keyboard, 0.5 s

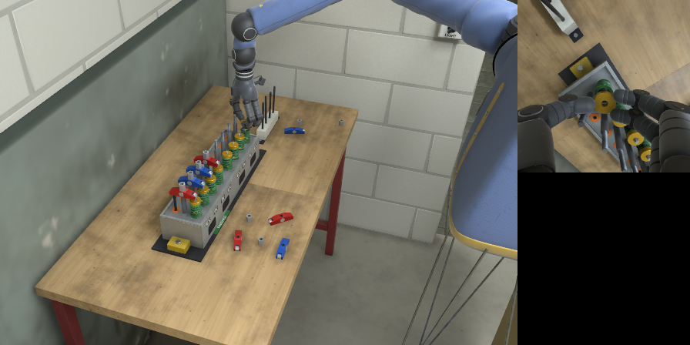R -45 992 1635, 0 100 -1, 55 -1 -84, 23, tips 0 -24 158, 15 22 160, -15 20 160. Base. Camera 1162, 0 60 80, 100 0 0

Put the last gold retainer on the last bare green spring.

> f6 w1 x15
